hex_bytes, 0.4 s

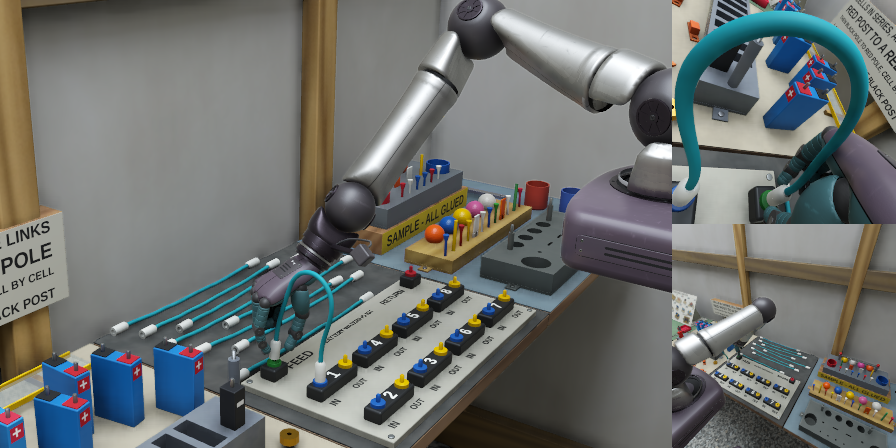R -71 646 1211, -5 100 -3, -90 -6 -44, 12, tips 15 27 124, 15 65 125, 7 44 68, -10 40 61, -21 40 55. Base. Camera 714, 1 35 94, 100 -3 0

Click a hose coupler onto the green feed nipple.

7FE80A801800800800E4C7FF80D7FB8067ED8068017E683E8018008127FC7EB834800800800
